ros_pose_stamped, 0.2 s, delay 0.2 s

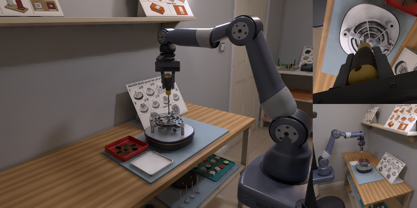R 574 38 319, 1 1 -100, 81 58 1, 33. Base. Camera -108 803 571, 67 -67 -31, -72 -69 -5
pose: {position: {x: 0.5739, y: 0.0384, z: 0.3187}, orientation: {x: 0.457, y: 0.890, z: 0.005, w: 0.005}}
gripper: {position: 0.0325}
base: {forward: 0.0000, left: 0.0000, turn_left: 0.000}

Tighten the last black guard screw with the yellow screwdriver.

pose: {position: {x: 0.5242, y: 0.0106, z: 0.3174}, orientation: {x: 0.150, y: 0.989, z: 0.003, w: 0.002}}
gripper: {position: 0.0002}
base: {forward: 0.0000, left: 0.0001, turn_left: 0.000}
